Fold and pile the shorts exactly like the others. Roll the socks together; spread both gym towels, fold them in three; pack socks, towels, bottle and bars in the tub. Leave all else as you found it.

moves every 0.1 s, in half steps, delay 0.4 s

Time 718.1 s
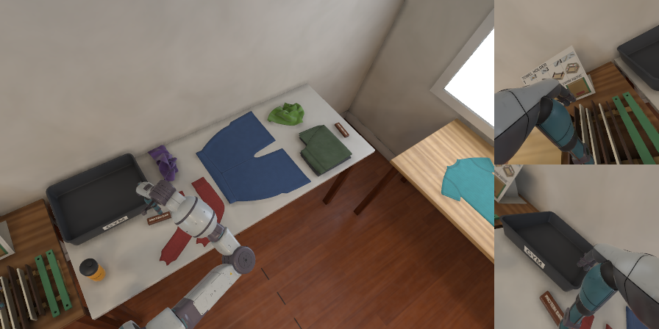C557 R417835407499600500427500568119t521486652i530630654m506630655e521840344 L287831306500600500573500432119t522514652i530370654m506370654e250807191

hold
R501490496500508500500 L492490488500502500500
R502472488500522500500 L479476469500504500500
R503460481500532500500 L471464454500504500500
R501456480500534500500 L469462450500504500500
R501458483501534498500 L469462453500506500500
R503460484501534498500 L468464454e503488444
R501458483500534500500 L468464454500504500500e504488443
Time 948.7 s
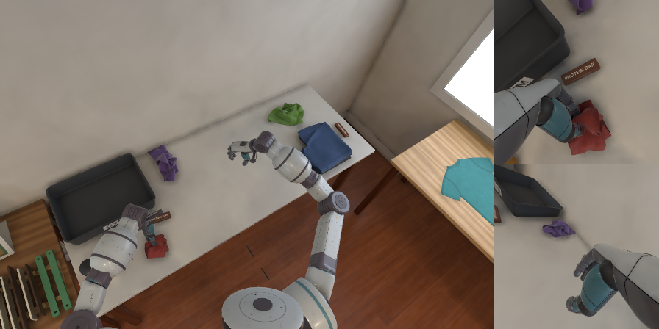C557 R519843478500600500414500552050t521523653i529594655m506593654e632825407 L419875375529583451542444429010t522459653i529428654m506429655e388806271

L496498505524500512500t500498500i500501500
L495498506522500511500
L496500507519500511500m500500501
L496500507519500511500
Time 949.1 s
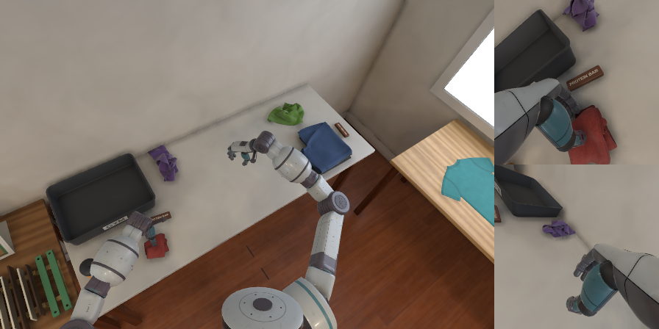C557 R519843478500600500414500552050t521523653i529594655m506593654e632825407 L418875377519593467547462421043t521474653i530410654m506411654e386806264

L496500507519500511500
L496498505516500509500e497500482
L497500503509500505500
hold
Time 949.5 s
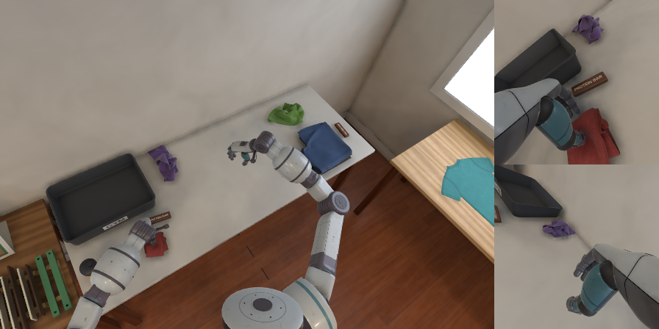C557 R519843478500600500414500552050t521523653i529594655m506593654e632825407 L416875379510598482550480416041t522473653i530411654m506411654e385807258

hold
hold
hold
R474498499499514507500t500504500i500496500m500496500 L500492500
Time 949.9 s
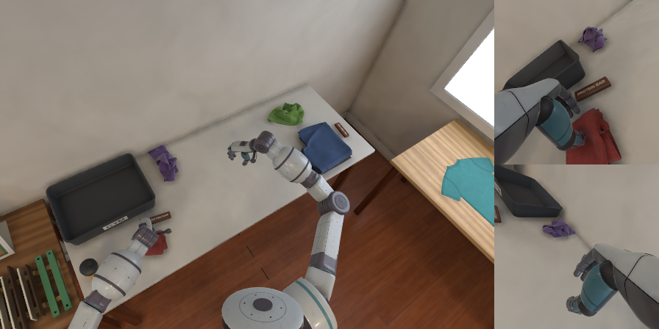C557 R519843478500600500414500552050t521523653i529594655m506593654e632825406 L415875381504600493551492414041t522473653i530411654m506411655e384807255

R447498497497530513500i500498500m500499500 L501484498t500499501
R434500497495536515500t500511499i500493499m500497500 L501480498
R436500495497536516500t500502500i500497500m500498500 L498480499
R436498495499534517500t500504499i500496499 L500480500
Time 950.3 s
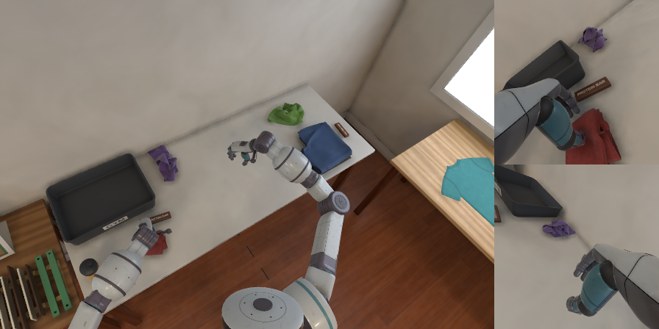C557 R519843478500600500414500552050t521523653i529594655m506593654e632825406 L415875381504600493551492414041t522473653i530411654m506411655e384807255

R437498496497534516500t500497500i500501500m500498500 L501478498503500500500t500500499
R436500495497536516500m500499500 L497468497507500498500
R436500495497536516500e465502510 L493456496511498493500
R437498494497536516500 L493448496515500492500e496492462
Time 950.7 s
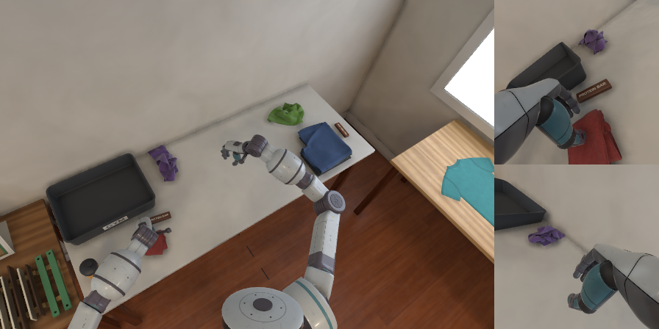C557 R506843477490599498429494571038t522531653i529588654m506590654e627827408 L415871381504600493551492414040t522472654i530411654m506411655e384806254

R437498494497536516500 L492448494515500492500e497488461
R437500494498536514500 L491454492516500490500
R436500495498534514500 L488464492516502487500
R436502495497534516500 L488470492517504486500
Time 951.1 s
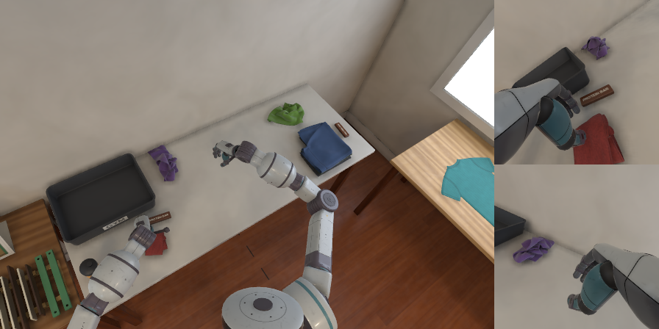C557 R492843476478597499451490587039t521529653i529588654m506588654e619829410 L415864381506600498551495414040t522472653i530411654m506411655e384805251

R436504495497536516500 L488470492517504486500
R437512494498536514500 L489468491517504486500
R437520494498534514500 L489466491517504483500
R439526495497534513500e432516500 L489468491517502483500
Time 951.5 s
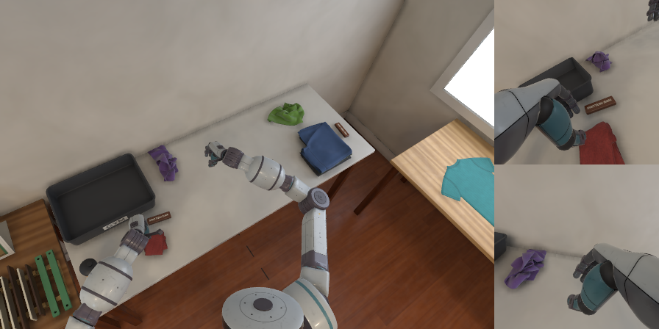C557 R479842475467594504477488597040t521528653i529588654m506588654e608830412 L414854380513599510550502414040t522472653i530411654m506411655e383804242

R439526495497534513500e429514497 L488470492517502486500
R439526495498534514500e426516494 L488470492517504486500
R439526495498534514500e423518492 L488468490517504486500
R439526495497534513500e418518488 L489468491517504486500
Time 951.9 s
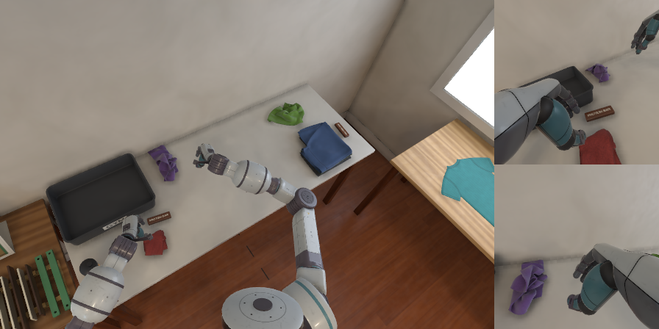C557 R465844474458590511504490599040t521528653i529588654m506588654e594834413 L412847378523595521548508413040t522472653i530411654m506411655e383807232

R437526494497534513500e415516485 L488470492515502486500
R437526494497534513500e413514481 L493482496511502491500
R439526495497534513500e412512477
R439524495498534514500e410510473
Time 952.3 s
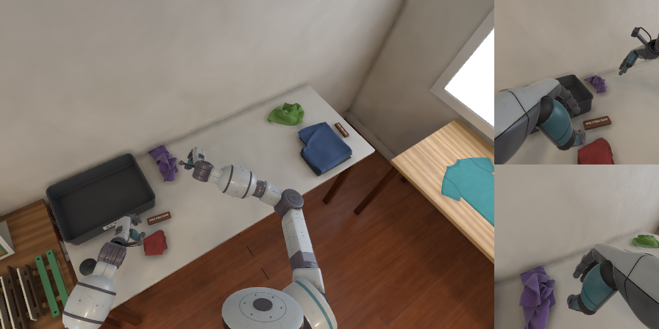C557 R452849474452585520529494595040t521528653i529588654m506588654e579837412 L410840377533589532548514413040t522472653i530411654m506411655e383809224

R443524493498532514500e416508473
R464516496498522509500
hold
R502498501
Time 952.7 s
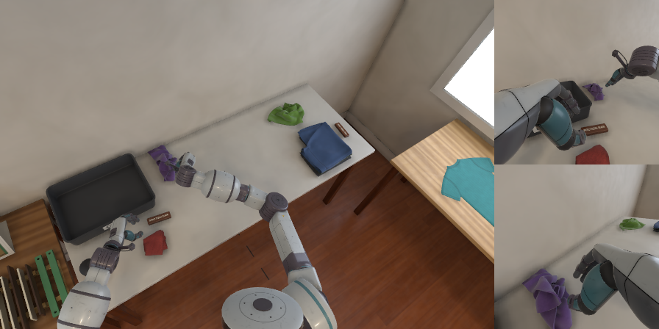C557 R438854473449581529552502585040t521528653i529588654m506588654e560840408 L408836376539584538547517414040t522472653i530411654m506411655e383810220

hold
hold
hold
R497502500
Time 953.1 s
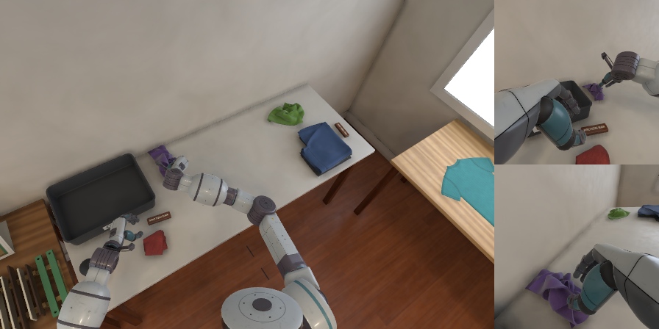C557 R430857473449578536565507576040t521528653i529588654m506588654e548841404 L408836376539584538547517414040t522472653i530411654m506411655e383810220

R497500500 L500502500
hold
hold
hold
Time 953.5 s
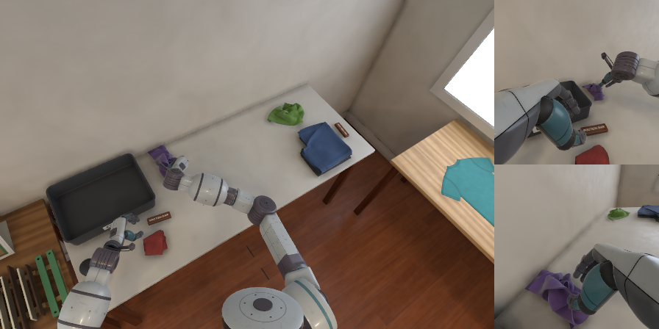C557 R431857473449578536565507576040t521528653i529588654m506588654e548841404 L409836376539584538547517414040t522472653i530411654m506411655e383810220

R493510505
R486518507
R482522508
R482520508
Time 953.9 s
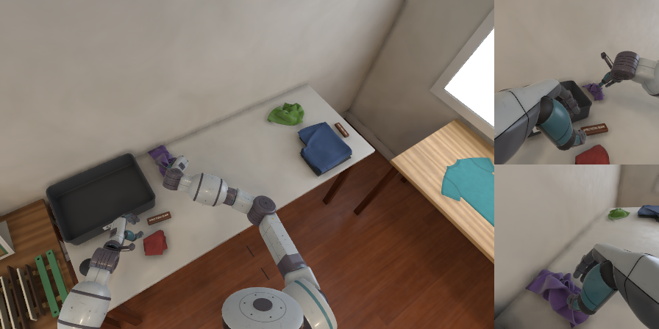C557 R430857473449578536565507576040t521528653i529588654m506588654e548841404 L409836376539584538547517414040t522472653i530411654m506411655e383811220

R482522508
R482522508
R482520508
R485520508
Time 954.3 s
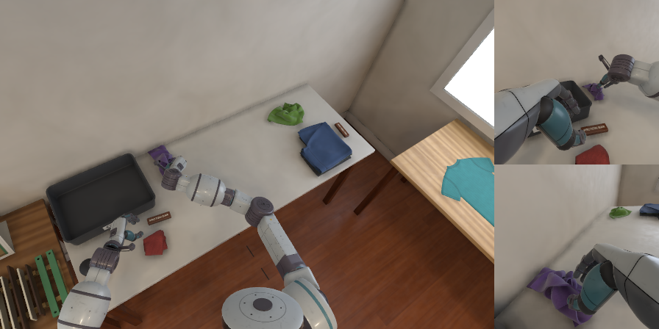C557 R427860474449578536565507576040t521528653i529588654m506588654e545842403 L408836376539584538547517414040t522472653i530411654m506411655e383811219

R489512504
R496504502
hold
hold
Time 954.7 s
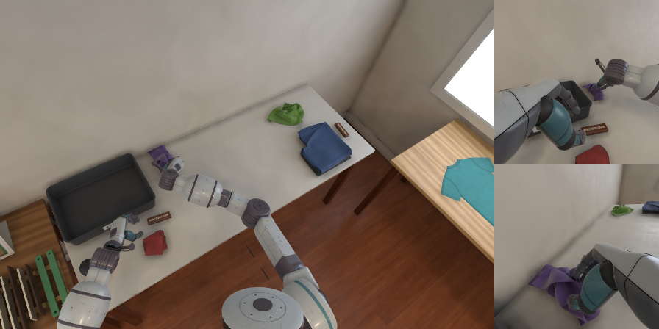C557 R423865476449578536565507576040t521528653i529588654m506588654e541843400 L409836376539584538547517414040t522472653i530411654m506411655e383811220

hold
hold
R502500501
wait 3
Rt500503500i500497500m500497500
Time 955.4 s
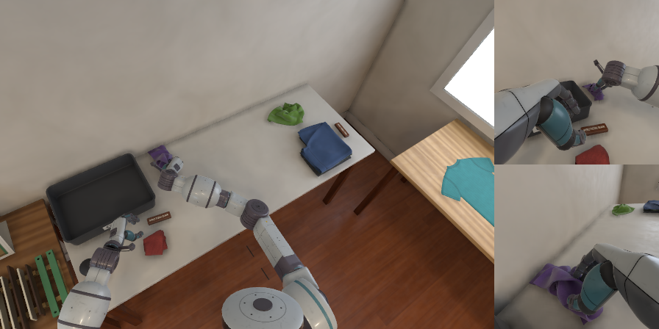C557 R422866476449578536565507576040t521528653i529588654m506588654e540843400 L409836376539584538547517414040t522472653i530411654m506411655e383811220

Rt500504500i500496500m500495500
Ri500496500m500495500
Rt500503500i500496500m500495500
Rt500503500i500496500m500495500
Rt500503500i500496500m500495500
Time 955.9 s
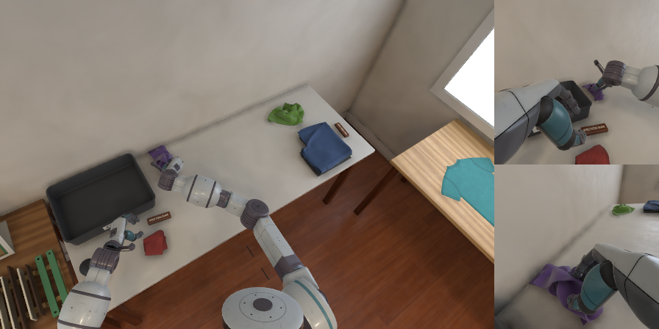C557 R423866476449578536565507576037t522530653i529587654m506587654e540843400 L408836376539584538547517414040t522472653i530411654m506411655e383811219

Rt500503500i500496500m500495500
Rt500503500i500496500m500495500
Rt500503500i501496500m500495500
Rt499504500i501496500m500495500
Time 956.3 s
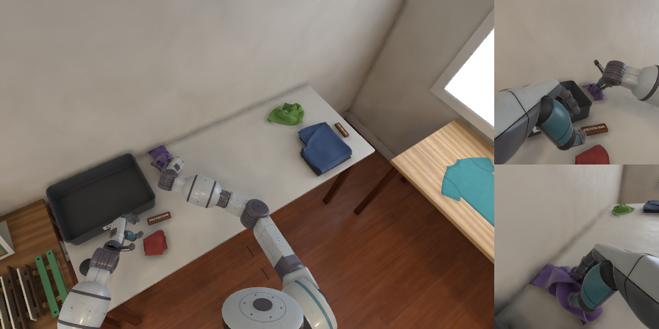C557 R423866476449578536565507576027t522533653i529582654m506580654e540843400 L409836376539584538547517414040t522472653i530411654m506411655e383811219

Rt499504500i500496500m500495500
Rt500504500i500496500m500495500
Rt500504500i500495500m500495500
Rt500504500i500495500m500495500
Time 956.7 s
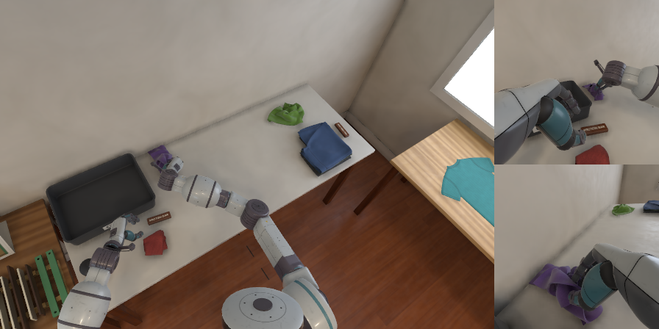C557 R423866476449578536565507576018t522537653i530577654m506574655e540843400 L409836376539584538547517414040t522472653i530411654m506411655e383811220

Rt500504500i500495500m500494500
Rt500504500i500495500m500494500
Rt500504500i500495500
Rt500506500i500494500
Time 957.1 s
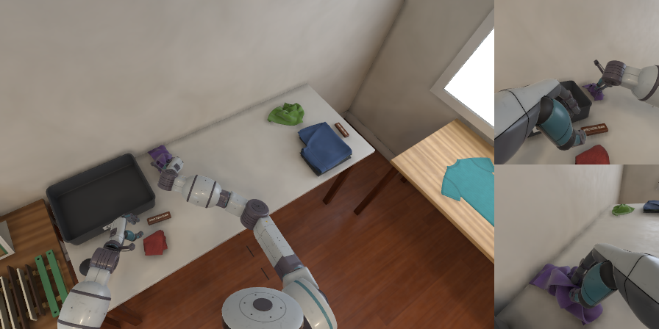C557 R423866476449578536565507576007t521542653i530571655m506568655e540843400 L409836376539584538547517414040t522472653i530411654m506411655e383811220

Rt500502499i500493499m500497499
Rt501509498i499494498m500495498
Rt502520494i499488495m501492496
Rt503530489i499484492m501490494
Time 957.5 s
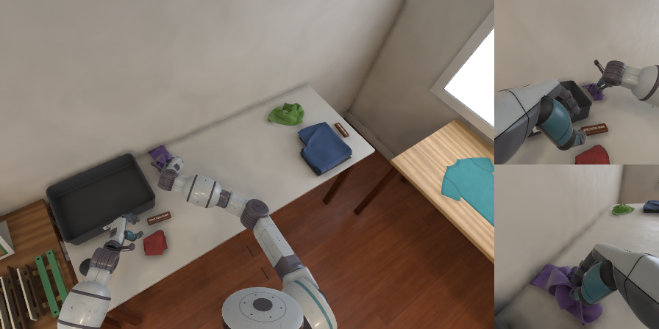C557 R423866476449578536565507576002t521543654i530567655m506563656e540843400 L409836376539584538547517414040t522472653i530411654m506411655e383811220

Rt503530488i499482492m501490494
Rm501492496
hold
hold
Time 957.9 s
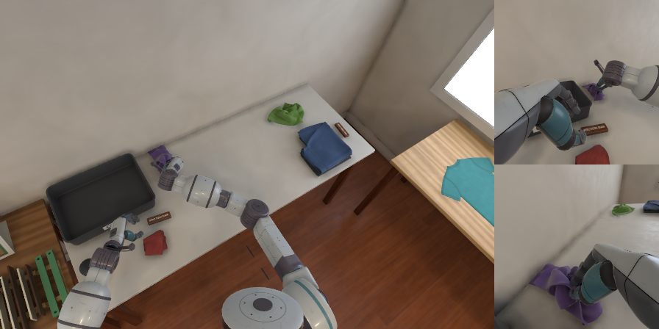C557 R423866476449578536565507576000t522545654i530564655m506560655e540843400 L409836376539584538547517414040t522472653i530411654m506411655e383811220

Rt502528489
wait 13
R503488500
R504474498e505484507
R504466498
R504468498
R503468497
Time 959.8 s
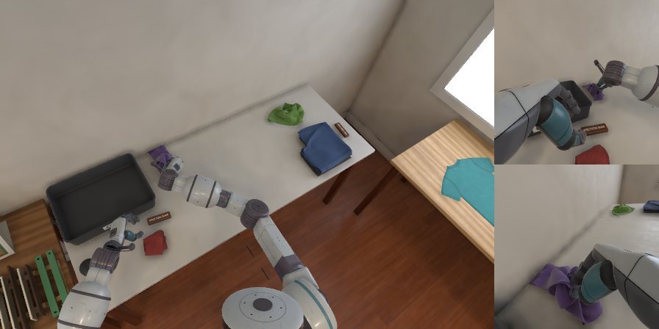C557 R423866476449578536565507576000t522546654i530564655m506559654e540843400 L409836376539584538547517414040t522472653i530411654m506411655e383811220

R504468498501498498500
R508458497505494494500
R514446496509492492500e520472514
R515440495512490489500
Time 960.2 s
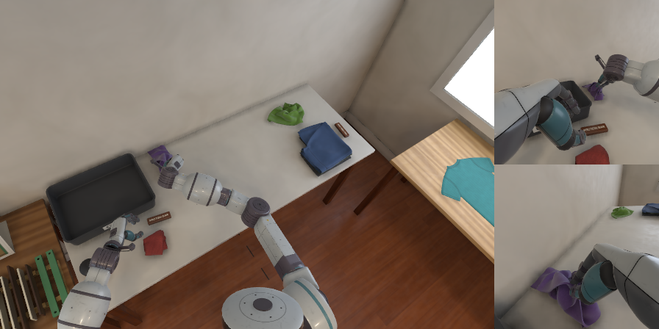C557 R424859476449578536565507576000t522546654i530564655m506559654e541840401 L409836376539584538547517414040t522472653i530411654m506411655e383811220

R517440496512488489500
R515442495510488488500
R517440496510488488500
R517442496512488489500e525468514
